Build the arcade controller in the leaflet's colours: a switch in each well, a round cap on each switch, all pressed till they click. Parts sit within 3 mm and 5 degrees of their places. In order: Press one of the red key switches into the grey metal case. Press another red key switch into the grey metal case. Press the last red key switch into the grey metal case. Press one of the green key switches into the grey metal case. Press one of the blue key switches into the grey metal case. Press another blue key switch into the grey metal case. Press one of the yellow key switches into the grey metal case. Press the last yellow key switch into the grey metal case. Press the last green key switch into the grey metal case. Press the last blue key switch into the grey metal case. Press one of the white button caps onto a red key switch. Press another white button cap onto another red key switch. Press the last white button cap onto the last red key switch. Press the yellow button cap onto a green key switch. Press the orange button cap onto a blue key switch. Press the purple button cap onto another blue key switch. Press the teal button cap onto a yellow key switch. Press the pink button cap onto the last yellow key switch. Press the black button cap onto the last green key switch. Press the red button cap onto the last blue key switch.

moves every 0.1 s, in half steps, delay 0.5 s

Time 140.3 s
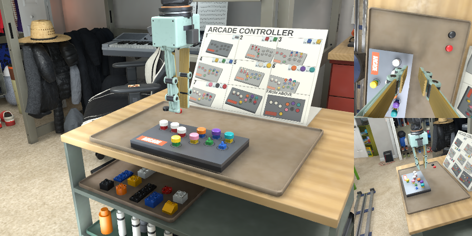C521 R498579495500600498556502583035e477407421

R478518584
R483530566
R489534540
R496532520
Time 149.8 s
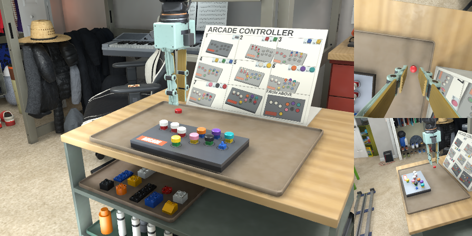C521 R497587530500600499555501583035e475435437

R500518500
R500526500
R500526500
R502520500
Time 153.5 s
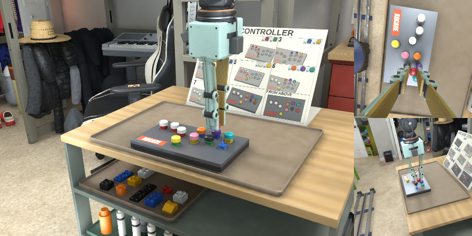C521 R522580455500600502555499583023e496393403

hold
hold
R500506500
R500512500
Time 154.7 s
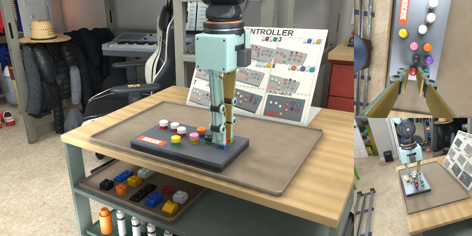C521 R525585448500600500555500583023e500395402

R500506500502500500500
R500500500500500500510
R500500500500500500505
hold
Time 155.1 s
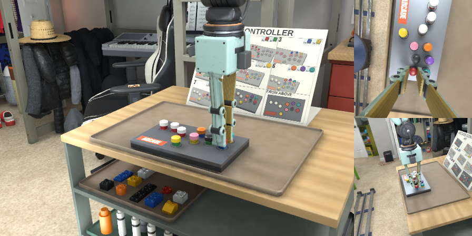C521 R525586448500600500555500583023e501396403

hold
R500496500
R500484500
R500468500
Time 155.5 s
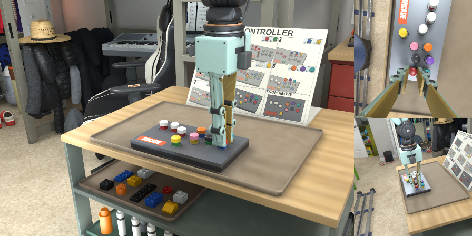C521 R525586448500600500555500583030e501395403

R498446498
R496424494500500500540
R490406484498500500540
R484400478498500500540
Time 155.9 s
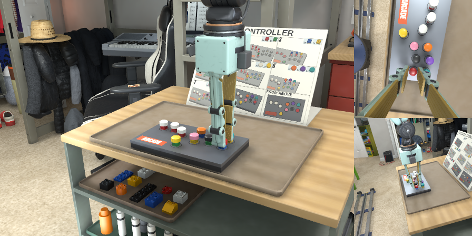C521 R525586448500600500555500583028e501395403

R481410474498500502540
R481424470498500502540
R487446476498500502540
R488462480496500502540
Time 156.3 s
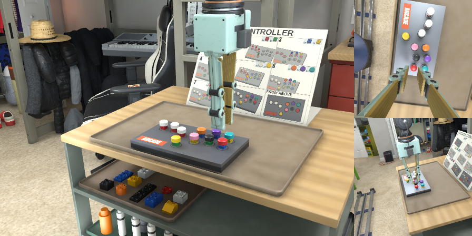C521 R524572447500600501555499583028e497387396

R494478490496500502540
R496488494498500502540
R498494498498500500540
R500498500498500500540
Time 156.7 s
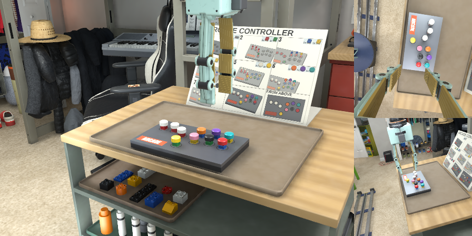C521 R520553441501600501555498583080e490372383

R500500500500500500531
hold
hold
hold
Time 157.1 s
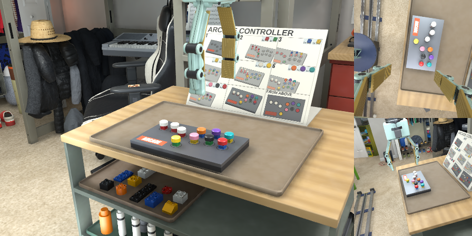C521 R519549439500600501555499583137e487368378

hold
hold
hold
hold
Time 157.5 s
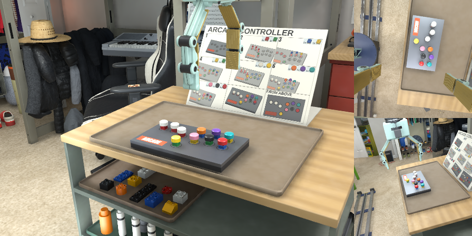C521 R519549439500600500555499583175e487367378

hold
hold
hold
hold
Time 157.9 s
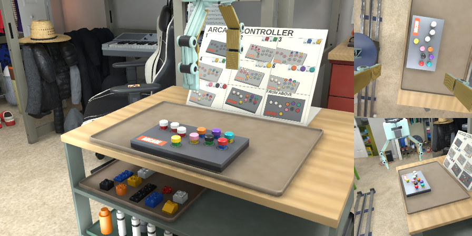C521 R519549439500600500555500583175e487367378

hold
hold
hold
hold
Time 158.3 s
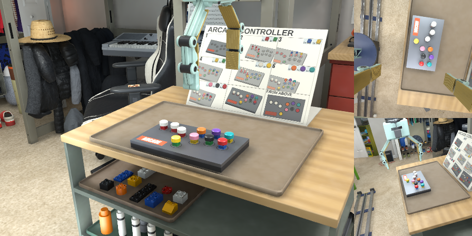C521 R519549439500600500555500583175e487367378

done
